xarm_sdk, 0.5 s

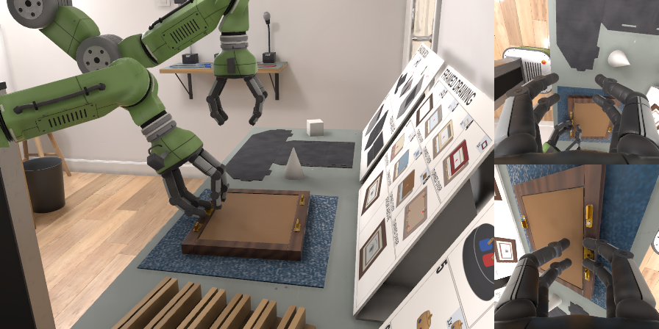R 443 19 42, 51 4 -86, -86 -7 -51, 18, tips 19 -17 146, 18 17 146, -18 17 146, -18 -16 146. L 430 261 145, 1 0 -100, 100 8 0, 54, tips 18 35 146, 18 -35 147, -18 -35 146, -18 35 146. Base. Camera 725 -710 383, -26 91 -33, 96 26 -4
right.set_servo_cartesian([442.7, 19.3, 42.4, -149.1, -0.3, -85.5])
right.set_gripper_position(124)
right.move_thumb(18.6, -17.2, 146.4)
right.move_index(18.4, 17.2, 146.4)
right.move_middle(-18.4, 16.9, 146.2)
right.move_ring(-18.4, -16.5, 146.4)
left.set_servo_cartesian([429.7, 260.9, 145.0, 179.7, 0.1, 94.8])
left.set_gripper_position(364)
left.move_thumb(18.2, 35.1, 146.4)
left.move_index(18.4, -34.9, 146.5)
left.move_middle(-18.4, -35.0, 146.5)
left.move_ring(-18.4, 35.2, 146.5)
base.move(0.0, 0.0, 0.0)

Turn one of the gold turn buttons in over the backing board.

right.set_servo_cartesian([451.5, -17.8, 58.1, -163.2, -0.3, -85.4])
right.set_gripper_position(358)
right.move_thumb(18.6, -34.4, 146.4)
right.move_index(18.4, 34.3, 146.4)
right.move_middle(-18.4, 34.7, 146.3)
right.move_ring(-18.4, -34.4, 146.5)
left.set_servo_cartesian([448.9, 188.4, 74.1, 180.1, 0.0, 94.8])
left.set_gripper_position(363)
left.move_thumb(18.8, 35.5, 146.7)
left.move_index(18.4, -35.0, 146.5)
left.move_middle(-18.4, -35.1, 146.4)
left.move_ring(-18.4, 35.3, 146.4)
base.move(0.0, 0.1, 0.0)
